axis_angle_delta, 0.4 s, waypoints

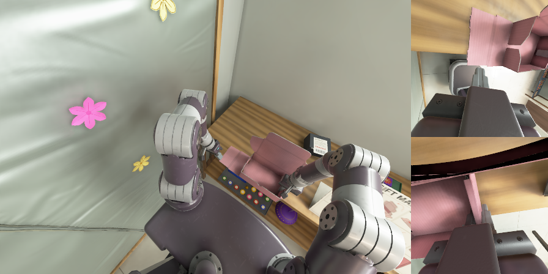R 427 -137 788, 0 0 -100, 1 -100 0, 13. L 357 230 827, 19 -47 -86, -4 -88 47, 0. Base. Head 39 56. Camera -3 45 1629, 43 35 -83, 63 -78 0

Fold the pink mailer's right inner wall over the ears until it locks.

right position: 0.0 -0.1 -0.3; rotation: -0.62 0.75 -0.23 0.5; gripper: 0.0
left position: -1.6 3.5 -2.2; rotation: -0.93 -0.38 -0.03 8.0; gripper: 0.0
base: 0.0 0.0 0.0
